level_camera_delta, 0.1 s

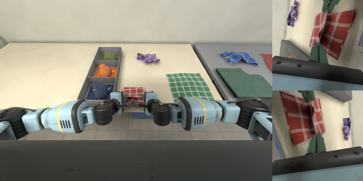R 43 498 318, -28 58 77, 0 -80 60, 2. L -62 496 320, 34 56 76, 0 81 -59, 2. Base. Head 0 54. Camera 1350, 0 81 59, 100 0 0

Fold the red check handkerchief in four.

R500510487508500500498 L499511488508500500498 B500500500
